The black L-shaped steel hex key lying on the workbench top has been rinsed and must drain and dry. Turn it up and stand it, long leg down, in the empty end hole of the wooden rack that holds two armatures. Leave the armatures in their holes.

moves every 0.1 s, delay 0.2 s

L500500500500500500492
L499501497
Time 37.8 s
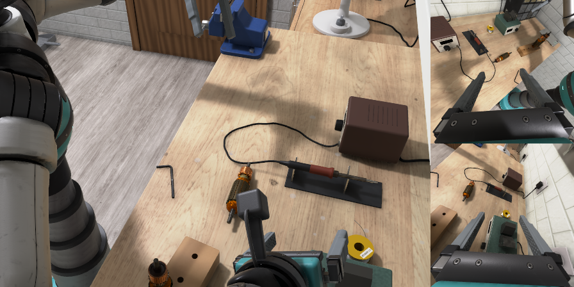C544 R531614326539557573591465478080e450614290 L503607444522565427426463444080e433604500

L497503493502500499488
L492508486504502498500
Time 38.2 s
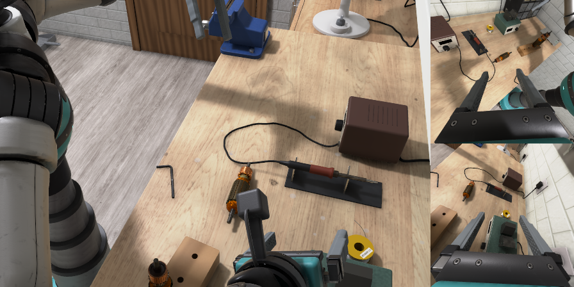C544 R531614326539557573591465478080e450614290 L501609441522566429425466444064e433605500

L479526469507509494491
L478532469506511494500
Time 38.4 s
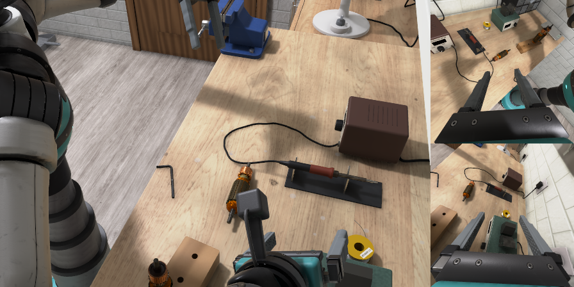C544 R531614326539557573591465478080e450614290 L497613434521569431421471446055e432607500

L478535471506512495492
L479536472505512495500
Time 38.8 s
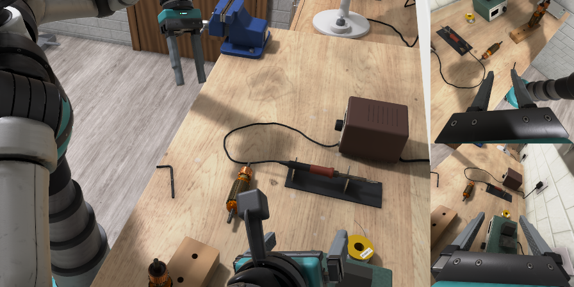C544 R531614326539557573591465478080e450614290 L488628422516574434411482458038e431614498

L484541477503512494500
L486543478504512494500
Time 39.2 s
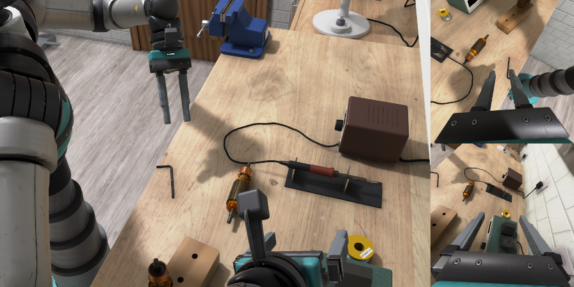C544 R531614326539557573591465478080e450614290 L481645412511576436404492474031e429623495

L494539486504509496500
L497530489502507497500
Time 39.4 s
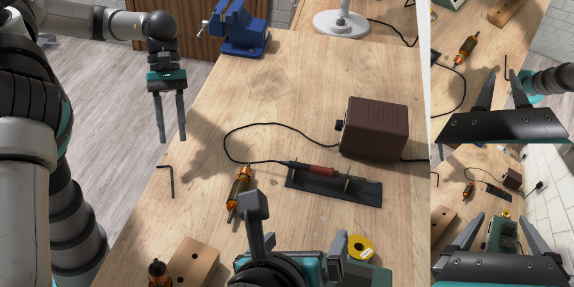C544 R531614326539557573591465478080e450614290 L479655408509577437402497482031e428627492

L499520493501504498500
L500511497
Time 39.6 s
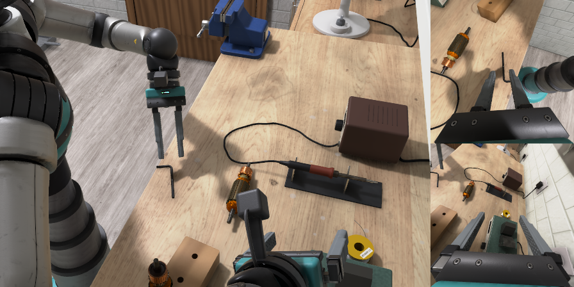C544 R531614326539557573591465478080e450614290 L478661405507578438401499488031e428630490

hold
hold
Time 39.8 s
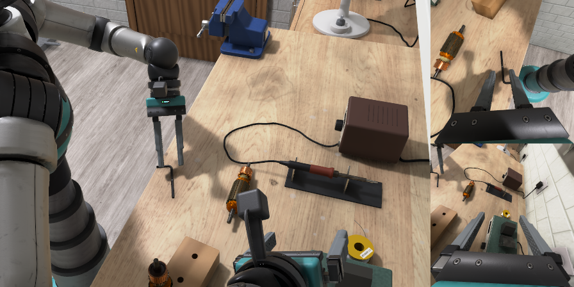C544 R531614326539557573591465478080e450614290 L478664404507579438401500489031e428631489

hold
L500501499
L500503497
L500506495500499500500
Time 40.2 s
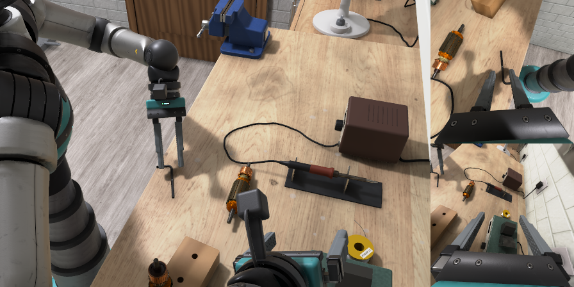C544 R531614326539557573591465478080e450614290 L478664404507579439401500489031e428631489

L500508495
L500508496
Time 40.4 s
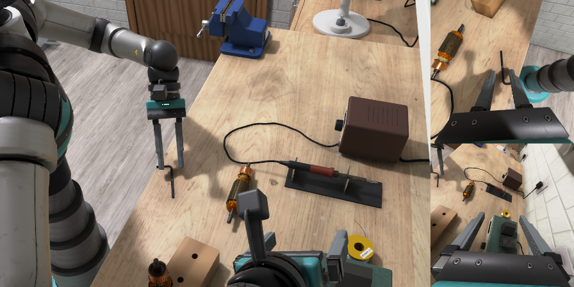C544 R531614326539557573591465478080e450614290 L478665403507579439401500489031e428632488

L501505498
L501502499
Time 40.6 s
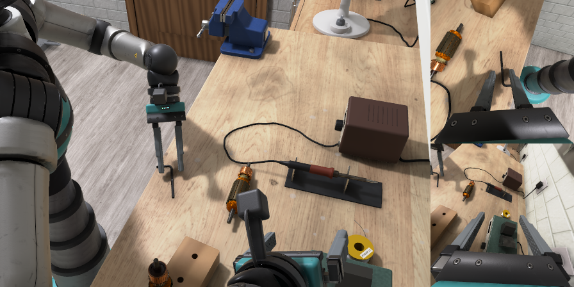C544 R531614326539557573591465478080e450614290 L478667402508579439401500488031e428633487

hold
hold
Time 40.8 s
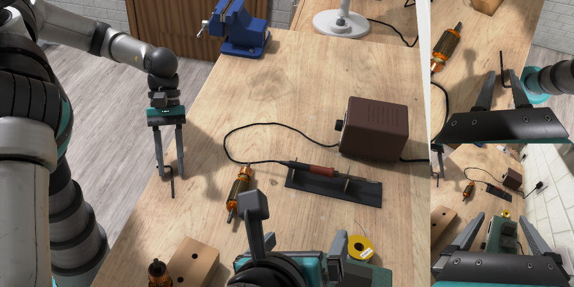C544 R531614326539557573591465478080e450614290 L479668402508579439401500488031e428633487

L500500500500500500470
hold
hold
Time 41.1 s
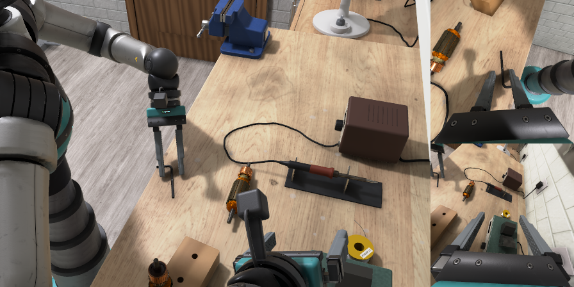C544 R531614326539557573591465478080e450614290 L479668402508579439401500488031e428633487

hold
hold
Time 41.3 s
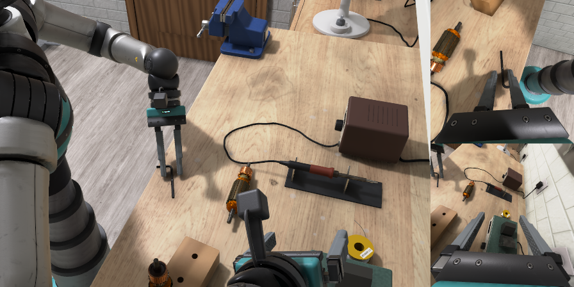C544 R531614326539557573591465478080e450614290 L479668402508579439401500488014e428633487

hold
hold
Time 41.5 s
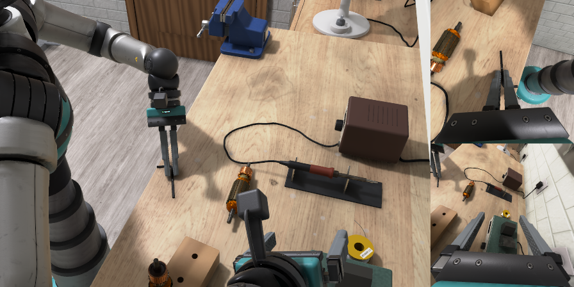C544 R531614326539557573591465478080e450614290 L479668402508579439401500488005e428633487

hold
L500494499500500501500
L500488499499499502500
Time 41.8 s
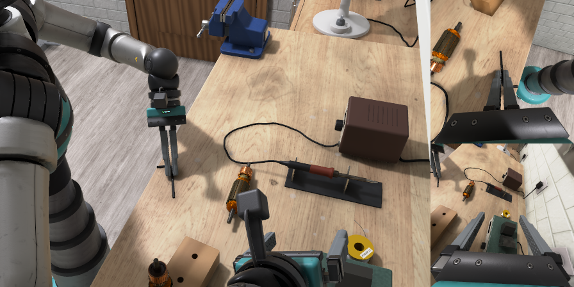C544 R531614326539557573591465478080e450614290 L479668402508579439401500488004e428633487

L501485498499495506500
L502487497499492511500
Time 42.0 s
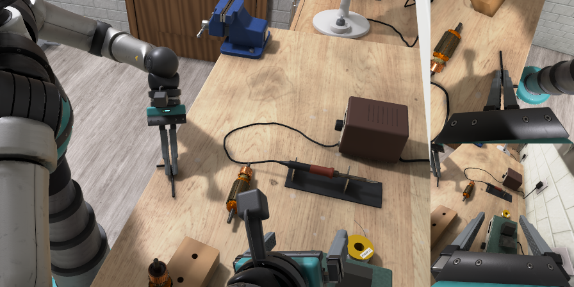C544 R531614326539557573591465478080e450614290 L479665402507578438401499487004e429632487

L502489495498490514500
L503490495498488515500
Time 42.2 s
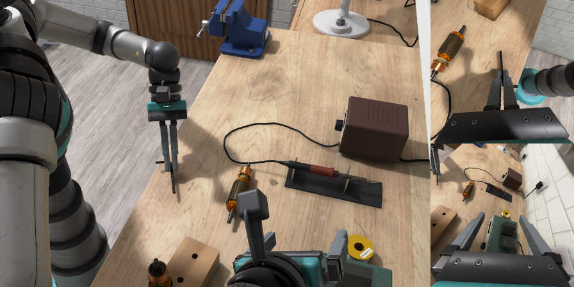C544 R531614326539557573591465478080e450614290 L479663401504578438402491482004e431631487

L503490495498488516500
L503490494498489516500
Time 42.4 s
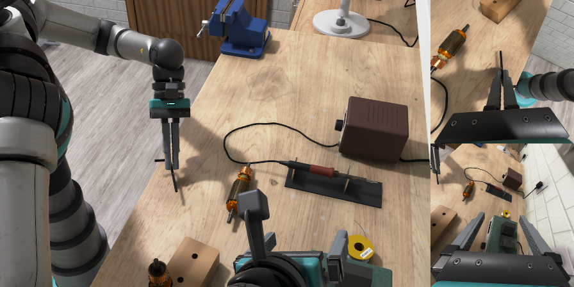C544 R531614326539557573591465478080e450614290 L480660400501578437406480474004e434631485

L503491493498489516500
L503491493499489516500
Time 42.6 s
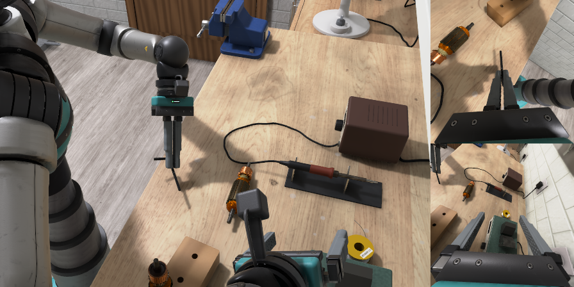C544 R531614326539557573591465478080e450614290 L480658399497577436411468466004e436631484

L503491492499489516500
L504492491499489516500
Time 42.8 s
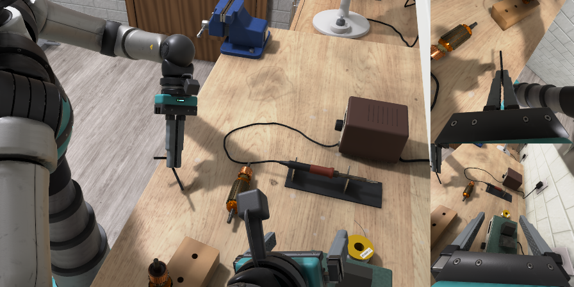C544 R531614326539557573591465478080e450614290 L481656397493575435419458460004e438630482

L504492491499489516500
L503492491499489516500
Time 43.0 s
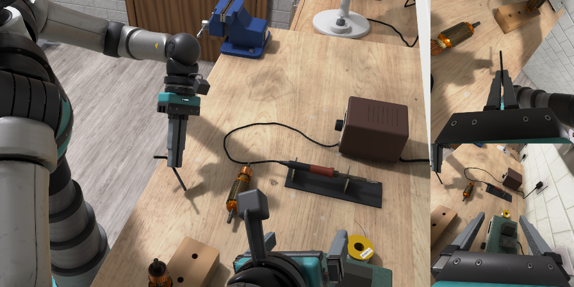C544 R531614326539557573591465478080e450614290 L482655395490574434428448454004e441630480

L503492489500489516500
L504493489500489516500
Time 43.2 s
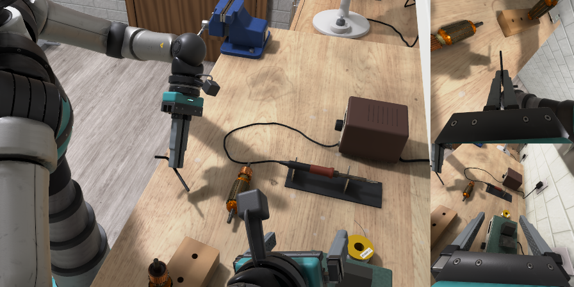C544 R531614326539557573591465478080e450614290 L482653393486572432439440449004e443629478

L504493488500489516500
L504493488501488516500
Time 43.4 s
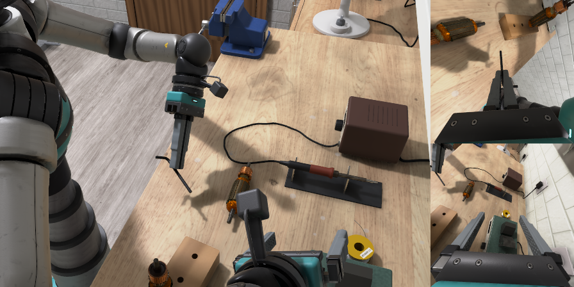C544 R531614326539557573591465478080e450614290 L483651391483570431451433444004e445629476

L504493488501488515500
L504493487501489515500
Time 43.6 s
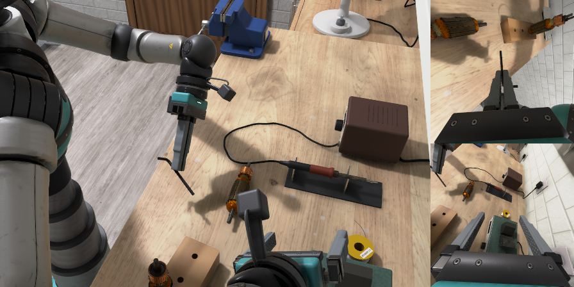C544 R531614326539557573591465478080e450614290 L484650388481569430465428440004e447628474

L504494487501488516500
L504494486502488516500
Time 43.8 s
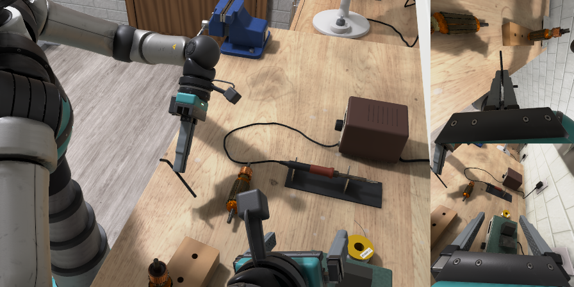C544 R531614326539557573591465478080e450614290 L485648386479567429478426437004e449628472

L504494486502488515500
L504494486502488515500
